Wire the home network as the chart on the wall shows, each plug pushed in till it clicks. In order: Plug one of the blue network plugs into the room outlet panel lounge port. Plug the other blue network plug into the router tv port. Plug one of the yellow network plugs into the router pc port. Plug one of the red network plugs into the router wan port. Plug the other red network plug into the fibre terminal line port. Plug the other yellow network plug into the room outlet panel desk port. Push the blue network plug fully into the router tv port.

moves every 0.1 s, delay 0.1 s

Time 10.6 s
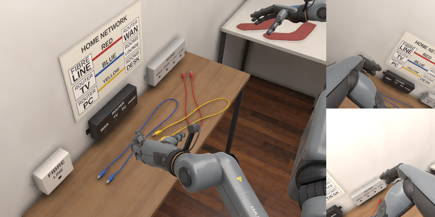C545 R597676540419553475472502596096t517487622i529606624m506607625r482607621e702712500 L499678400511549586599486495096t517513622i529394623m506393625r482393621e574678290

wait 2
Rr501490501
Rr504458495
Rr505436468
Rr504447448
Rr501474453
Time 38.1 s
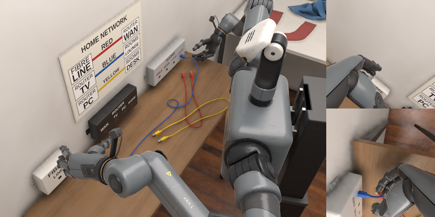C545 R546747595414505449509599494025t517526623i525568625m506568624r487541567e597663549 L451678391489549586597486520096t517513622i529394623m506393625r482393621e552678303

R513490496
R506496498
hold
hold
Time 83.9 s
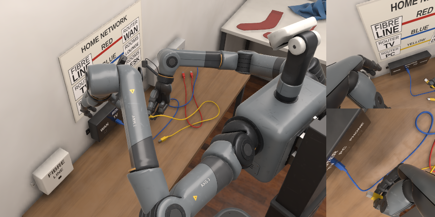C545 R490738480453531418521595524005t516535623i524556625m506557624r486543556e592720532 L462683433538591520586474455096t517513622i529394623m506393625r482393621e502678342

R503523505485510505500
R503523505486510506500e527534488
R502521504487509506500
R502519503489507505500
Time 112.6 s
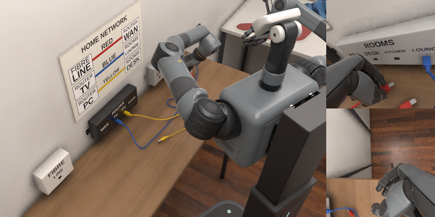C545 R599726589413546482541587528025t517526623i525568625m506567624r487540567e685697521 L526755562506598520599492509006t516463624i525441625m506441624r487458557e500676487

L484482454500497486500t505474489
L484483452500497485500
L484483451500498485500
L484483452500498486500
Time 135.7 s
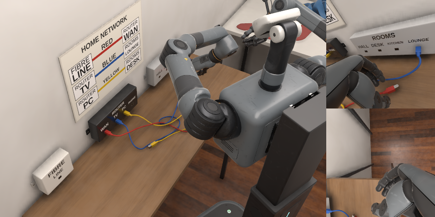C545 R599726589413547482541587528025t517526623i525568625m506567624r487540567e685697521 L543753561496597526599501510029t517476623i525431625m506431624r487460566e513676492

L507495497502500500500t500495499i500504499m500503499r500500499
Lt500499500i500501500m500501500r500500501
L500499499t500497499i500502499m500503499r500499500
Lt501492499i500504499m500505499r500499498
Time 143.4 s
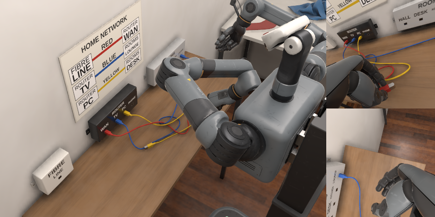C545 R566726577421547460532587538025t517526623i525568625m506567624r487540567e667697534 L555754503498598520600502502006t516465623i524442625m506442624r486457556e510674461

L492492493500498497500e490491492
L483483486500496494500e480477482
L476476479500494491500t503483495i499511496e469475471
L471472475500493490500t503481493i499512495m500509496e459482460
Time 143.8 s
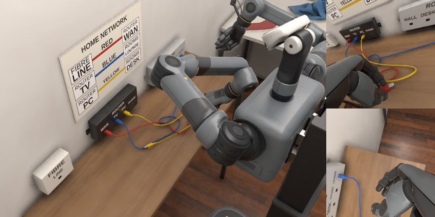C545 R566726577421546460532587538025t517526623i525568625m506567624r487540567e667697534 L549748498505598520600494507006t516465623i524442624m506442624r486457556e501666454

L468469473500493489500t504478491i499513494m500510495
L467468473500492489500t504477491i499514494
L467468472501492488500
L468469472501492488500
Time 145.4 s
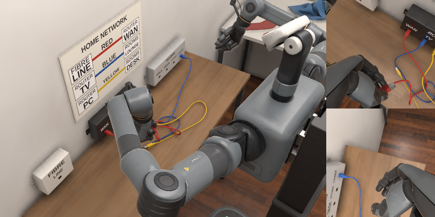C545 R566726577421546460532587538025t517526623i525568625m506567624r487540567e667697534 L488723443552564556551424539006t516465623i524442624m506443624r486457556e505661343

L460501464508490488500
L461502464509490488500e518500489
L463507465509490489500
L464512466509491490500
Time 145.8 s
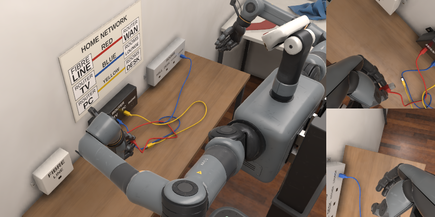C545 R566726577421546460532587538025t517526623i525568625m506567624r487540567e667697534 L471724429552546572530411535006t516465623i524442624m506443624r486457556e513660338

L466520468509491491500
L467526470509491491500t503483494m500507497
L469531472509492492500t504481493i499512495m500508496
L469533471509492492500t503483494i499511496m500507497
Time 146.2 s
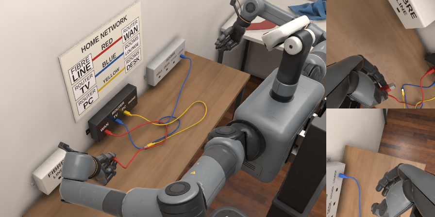C545 R566726577421546460532587538025t517526623i525568625m506567624r487540567e667697534 L457734416548528583514404524006t516465623i524442624m506443624r486457556e509662339

L470534471508491493500t504481493i499512495m500508496
L470533472509491493500t504478492i499513495m500509496
L473530475509492494500t504477491m500510495
L477527478507493495500
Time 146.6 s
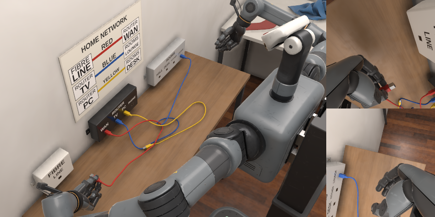C545 R566726577421547460532587538025t517526623i525568625m506567624r487540567e667697534 L444747404539512591501401512006t517465623i524442624m506443624r486457556e500669344

L483520484505495496500i499514494
L489512490504497498500t504481493i499512495m500509496
L495505496t503485495i499510496m500506497
L499501499500499500500
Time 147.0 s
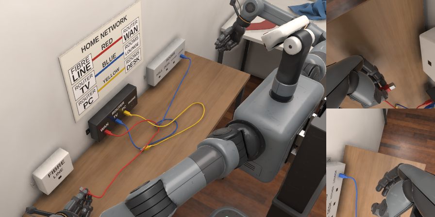C545 R566726577421547460532587538025t517526623i525568625m506567624r487540567e667697534 L438753399535505593497400506006t517465623i524442624m506443624r486457556e494674347

hold
hold
hold
L494501504500501499500
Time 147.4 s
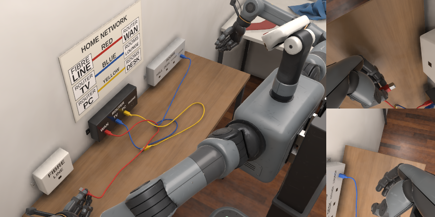C545 R566726577421547460532587538025t517526623i525568625m506567624r487540567e667697534 L438753399535505594497400506006t517465623i524442624m506442624r486457556e495674347

L487502508500502499500
L480503512500503499500
L476503514500504499500
L475503514500504499500e479519525
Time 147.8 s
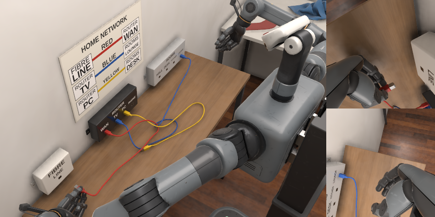C545 R566726577421547460532587538025t517526623i525568625m506567624r487540567e667697534 L431754403539504592495400507006t517465623i524442624m506442624r486457556e488680353

L477503513499503499500t503483494i499511496m500507497
L481501512t503485495i499510496
L485501510500501500500t503483494i499511496
L489500507t503485495i499510496
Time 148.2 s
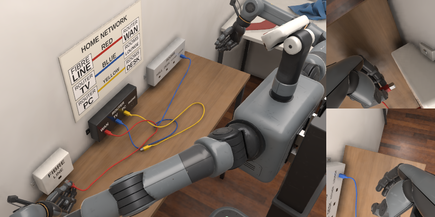C545 R566726577421547460532587538025t517526623i525568625m506567624r487540567e667697534 L422755409542505591495400508006t517465623i524442624m506442624r486457556e482687363

L491500505
L492500504
L494500504
L495500503
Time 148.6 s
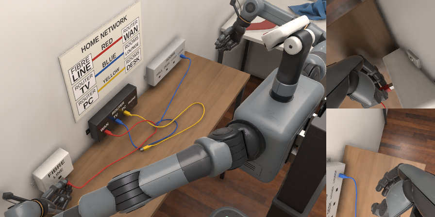C545 R566726577421547460532587538025t517526623i525568625m506567624r487540567e667697534 L419755411542505590495400507006t517465623i524442624m506442624r486457556e480691366

L496500503
L496500502
L496500502
L496500502t503483494i499511496
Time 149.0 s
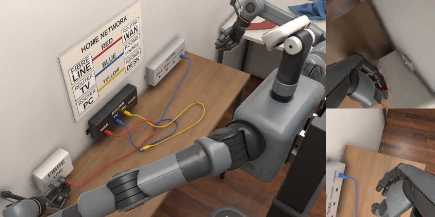C545 R566726577421546460532587538025t517526623i525568625m506567624r487540567e667697534 L417755412543505590495400508006t516465623i524442624m506443624r486457556e479693368

Lt503481493i499512495m500508496
Lt504478492i499513495m500509496
Lt504477491m500510495
R500500500 L497499501t505477491
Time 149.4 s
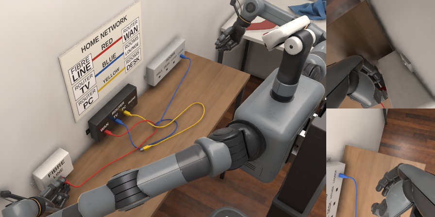C545 R566726577421546460532587538025t517526623i525568625m506567624r487540567e667697534 L417755412543505590495400508006t516465623i524443624m506443624r486457556e479693369

hold
hold
hold
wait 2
L496499502t505473488i499516493m500511494
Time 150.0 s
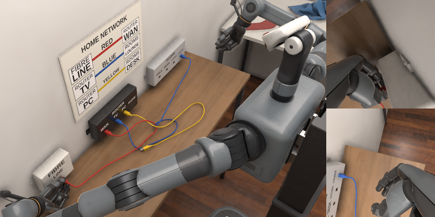C545 R566726577421546460532587538025t517526623i525568625m506567624r487540567e667697534 L417755412543505590495400508005t516465623i524443624m506443624r486457556e479693369

L494498503t506470486i499517492m500513493
L493498503i499518492
L492497503t505468484i499516493
L491496504
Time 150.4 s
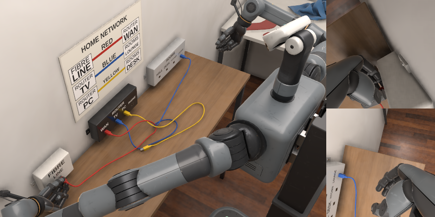C545 R567726577421546460532587538025t517526623i525568625m506567624r487540567e667697534 L416754412542505591495400508005t516464623i524442624m506443623r486457556e479695370

L490496506
L490496507
L491496508
R497502502 L492496509
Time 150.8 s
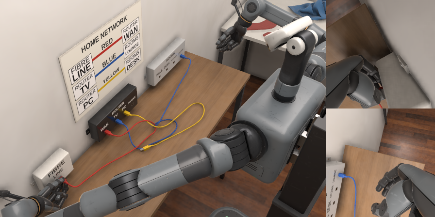C545 R567725576421546460531587538025t517526623i525568625m506567624r487540567e667697534 L415754412541505591496400508005t515463623i525442624m506442623r486457556e479695370

hold
L492496508
L491496508
hold
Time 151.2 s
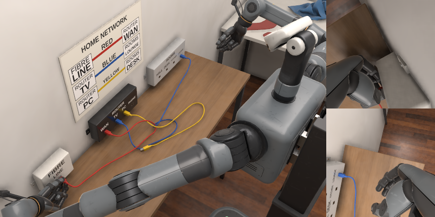C545 R567725576421546460531587538025t517526623i525568625m506567624r487540567e667697534 L415754413540505592496400507005t515463623i525442624m506442623r486457556e479695370

hold
hold
L494497504
L496498503
L499499502
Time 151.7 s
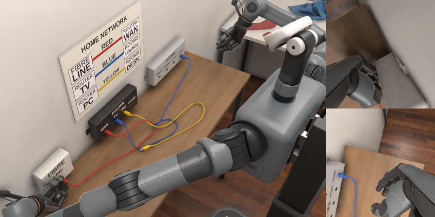C545 R567725576421546460531587538025t517526623i525568625m506567624r487540567e667697534 L415754413539505592496400507005t515463623i525442624m506442623r486457556e479694369

R496501502 L501500501
R497501501 L502500500
R498501501 L502501499
L502501499
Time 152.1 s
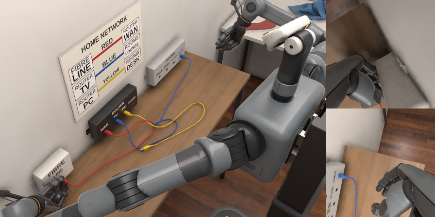C545 R567726577421547460532587538025t517526623i525568625m506567624r487540567e667697534 L415754413540504592496400507005t516463623i525442624m506442623r486457556e479693368

R498500500 L502501499499503498500t504475489i499513495m500511495
L502501499
Lt504472487i499515494m500512494
Lt504469485i499517493m500513494
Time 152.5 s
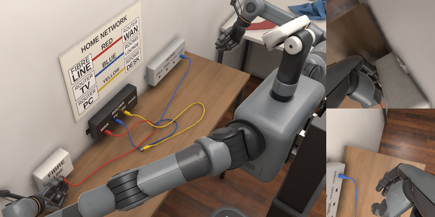C545 R566726577421546460532587538025t517526623i525568625m506567624r487540567e667697534 L415754413540505592496400507005t516463623i525442624m506442623r486457556e479693368

L501501500
L500501501t503476490i499513495m500510495
L499501501t501492498i500504499m500503499
R500500500 L499501501t500501500i500499500m500499500
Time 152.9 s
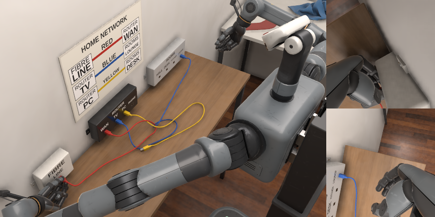C545 R566726577421546460532587538025t517526623i525568625m506567624r487540567e667697534 L415754413540505592496400507005t516464623i525442624m506442623r486457556e479694369

Lt500501500i500498500
L500500501t500501500i500498500m500498500
Lt500501500i500498500m500497500
Lt500506499i501495500m500493500r500501502
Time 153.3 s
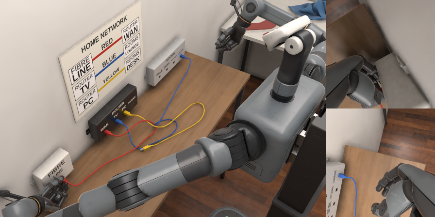C545 R566726577421546460532587538025t517526623i525568625m506567624r487540567e667697534 L415755413540505592496400507010t516467624i525440625m506441624r486457556e479693369

R500500500 L500500502t501509499i501493500m500491500r500501505
Lt501507500m500495501r500501505
Lm500498501r500501505
L500500500t500500501m500500501r500501505
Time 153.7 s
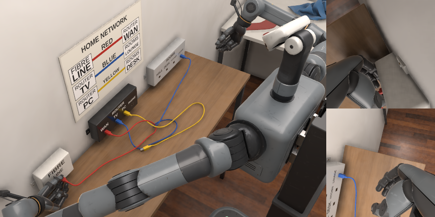C545 R567726577421546460532587538025t517526623i525568625m506567624r487540567e667697534 L415755413540505592497400507025t517474623i525433625m506433624r487458561e479693369

L500499496r500501505
L500499491
L502499485
R499499500 L505497481r500500501
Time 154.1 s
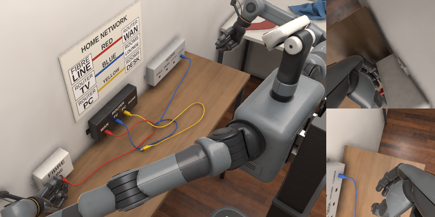C545 R566726577421547460532587538025t517526623i525568625m506567624r487540567e667697534 L415755411541505591496400507025t517474624i525432625m506433625r487460566e479695369

L510491479
L514486478
L517481478
L518481480e512472479
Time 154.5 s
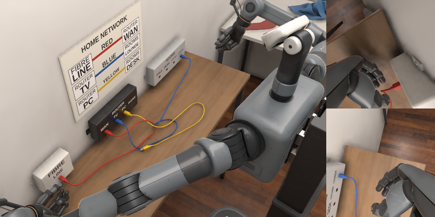C545 R566726577421547460532587538025t517526623i525568625m506567624r487540567e667697534 L419750401542505591495400507025t517474624i525432625m506433625r487460567e483687361

L514485485
L509490490
L504495495
L501499499
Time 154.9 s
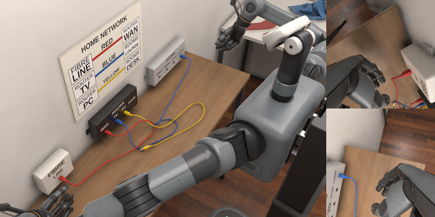C545 R566726577421546460532587538025t517526623i525568625m506567624r487540567e667697534 L425745395542505591494400508025t517474624i525432625m506433625r487460567e486681356

hold
hold
L508493494
L516485487
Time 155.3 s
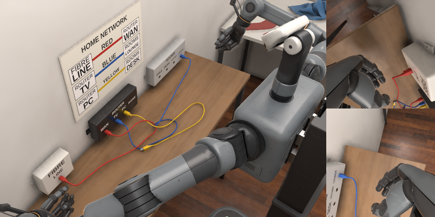C545 R566726577421547460532587538025t517526623i525568625m506567624r487540567e667697534 L425744395542504591494400507025t517474624i525432625m506433625r487460567e487680355

L523478481
L529475477501499499500
L531473475
L532472474501500499500
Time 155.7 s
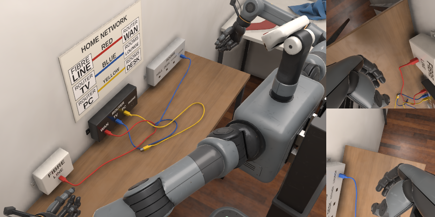C545 R566726577421547460532587538025t517526623i525568625m506567624r487540567e667697534 L436735387541503591493400507025t517474624i525432625m506433625r487460567e499669345

L533473474501500499500
L533473473
L533473474501500500500
L532476477e535488487
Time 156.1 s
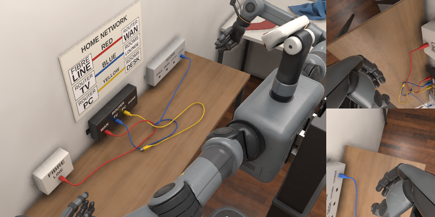C545 R566726577421547460532587538025t517526623i525568625m506567624r487540567e667697534 L450723376540502592493400506025t517474624i525432625m506433625r487460567e514661337

L526485486500501500500
L516495495
L504506505499502500500
L495513511498503501500
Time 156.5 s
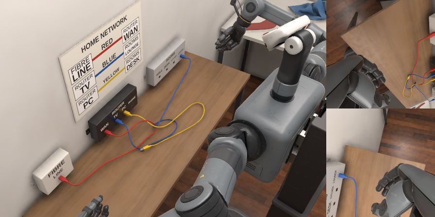C545 R566726577421546460532587538025t517526623i525568625m506567624r487540567e667697534 L459718371540502592493400506025t517474624i525432625m506433625r487460567e521659335

L491514512
L492511508
L496506504
hold
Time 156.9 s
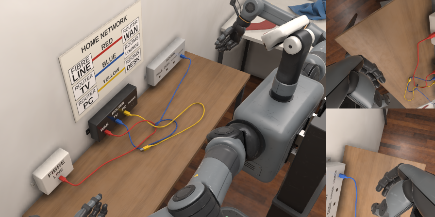C545 R566726577421547460532587538025t517526623i525568625m506567624r487540567e667697534 L456724375542504591494400507025t517474624i525432625m506433625r487460567e517660336

hold
hold
B501500500
B510500500
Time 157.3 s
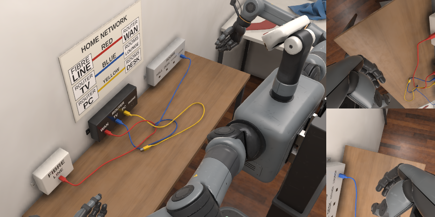C545 R566726577421547460532587538025t517526623i525568625m506567624r487540567e667697534 L456724375542504591494400507025t517474624i525432625m506433625r487460567e517660336

B525500500
R497502502 B539500499
B545500499
B543500499
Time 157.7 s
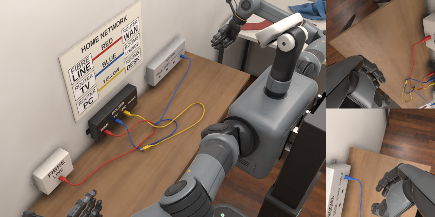C545 R557725584421546460532587538025t517526623i525568625m506567624r487540567e656697544 L448723382542504591495400507025t517474624i525432625m506433625r487460567e506660345

B531500499
L504498496 B515500499
B503500490
B499500474
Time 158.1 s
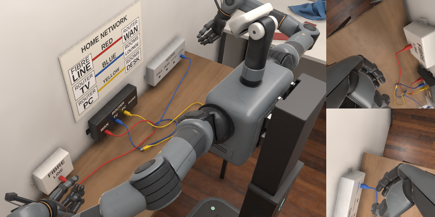C545 R548726593421547460532587538025t517526623i525568625m506567624r487540567e650697548 L437724391543504590494400508025t517474624i525432625m506433625r487460567e499660351

R503499499 L501499500 B499500459
L498500505 B500500455
B500500466
hold
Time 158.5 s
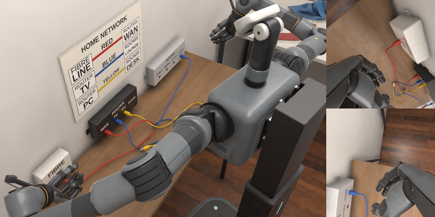C545 R567726594417547469536587534025t517526623i525568625m506567624r487540567e663697539 L434723408552504585495400508025t517474624i525432625m506433625r487460567e489660362

R499498498 L501500496
hold
hold
hold
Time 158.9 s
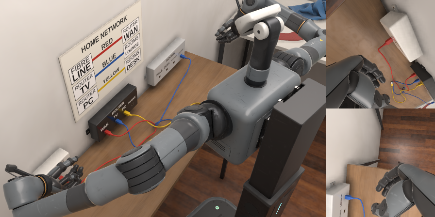C545 R568725594417547470536587534025t517526623i525568625m506567624r487540567e663697539 L434724408553504585495400508025t517474624i525432625m506433625r487460567e489660361

hold
hold
hold
hold
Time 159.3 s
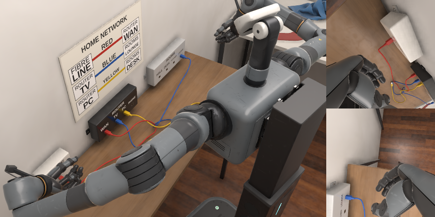C545 R568726594417546470536587534025t517526623i525568625m506567624r487540567e663697539 L434723408553504585495400508025t517474624i525432625m506433625r487460567e489660361

hold
L508499506497500497500
L516497511493500493500
L523496515491501489500
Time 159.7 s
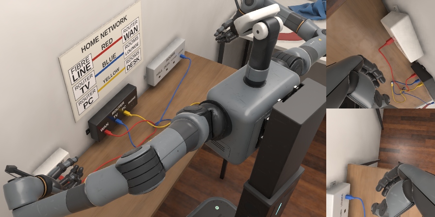C545 R568726594417547470536587534025t517526623i525568625m506567624r487540567e663697539 L436723410553505585492401511025t517474624i525432625m506433625r487460567e491659361

L527497518489501487500
L527498521488501487500
L527499521488501487500
L528500522487502487500
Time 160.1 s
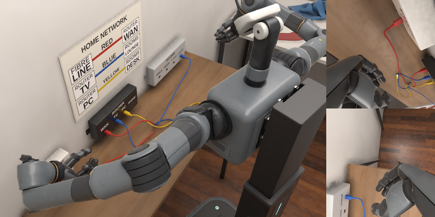C545 R568726594417547470536587534025t517526623i525568625m506567624r487540567e663697539 L447722418555509583474407527025t517474624i525432625m506433625r487460567e493657361

L527501522486502488500
L527502522485502490500
L526503521484502491500
L526503520483502492500
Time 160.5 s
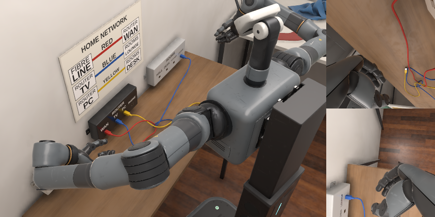C545 R568726594417547470536587534025t517526623i525568625m506567624r487540567e663697539 L459723427559517579461421547025t517474624i525432625m506433625r487460567e491656362

L526503520483502493500
L526504520483502494500
L525504518483502495500
L525504517482503497500
